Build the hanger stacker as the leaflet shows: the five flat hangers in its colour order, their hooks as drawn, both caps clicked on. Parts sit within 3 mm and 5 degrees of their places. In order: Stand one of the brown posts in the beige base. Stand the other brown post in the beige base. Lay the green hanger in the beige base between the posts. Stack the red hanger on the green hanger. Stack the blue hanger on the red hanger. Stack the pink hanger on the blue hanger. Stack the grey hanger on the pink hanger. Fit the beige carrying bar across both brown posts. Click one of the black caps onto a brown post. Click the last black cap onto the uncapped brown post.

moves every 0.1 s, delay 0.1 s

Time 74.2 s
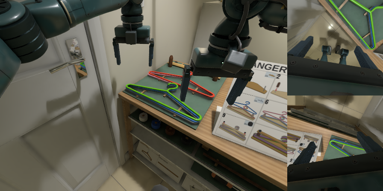C538 R540556315500600500401500511110e605513280 L491554367500600500599500489110e442513312 E506538

B485462566
B485463564
B485464561
B486465558
B487468555
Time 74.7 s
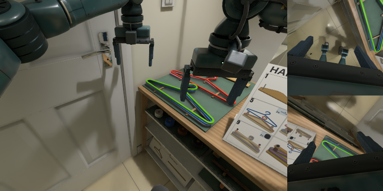C538 R540556315500600500401500511110e606513280 L491554367500600500599500489110e442513312 E506538

B488470551
B488473547
B489475543
B491478538
B492481532
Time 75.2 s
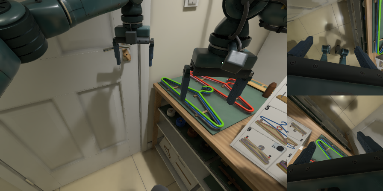C538 R540556315500600501401500511110e605513280 L491554367500600500599500489110e442513312 E506538

B493485526
B495488521
B496492515
B498495509
hold
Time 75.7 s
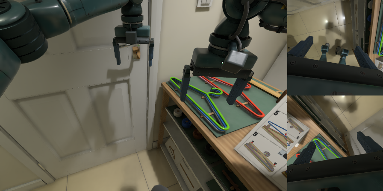C538 R540556315500600500401500511110e605513280 L491554367500600500599500489110e442513312 E506538

B498499503
B494498505
B490496509
B487493512
B483491516
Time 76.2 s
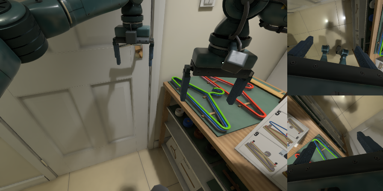C538 R540556315500600500401500511110e606513280 L491554367500600500599500489110e442513312 E506538

B479490519
B476489522
B473487525
B469485529
B466483532
